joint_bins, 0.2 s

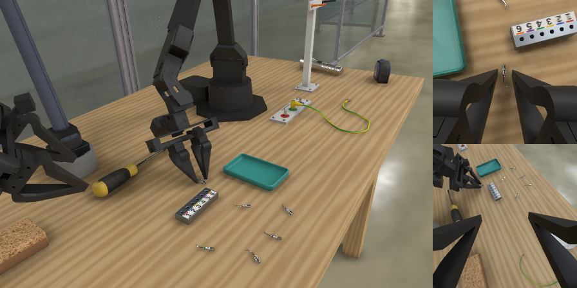R joints 45 -7 117 36 37 131, 309 -120 183, 17 67 -73, 95 -30 -6, 66. L joints 72 12 124 138 -37 93, 254 141 12, 45 -9 -89, -19 -98 0, 20. Camera 685 -253 408, -60 63 -49, 74 67 -5

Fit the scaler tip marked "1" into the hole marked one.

128 128 128 128 128 128 255 128 128 128 128 128 128 72
